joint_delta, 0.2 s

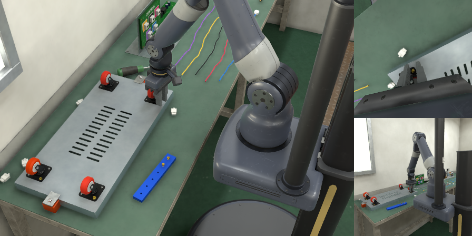R joints 10 40 108 0 32 2, 421 -63 34, 0 0 -100, 21 98 0, 18. Torso joints 582. Base. Camera -57 944 1049, 27 -66 -70, -92 -39 0

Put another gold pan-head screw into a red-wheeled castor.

R447474540500487553500
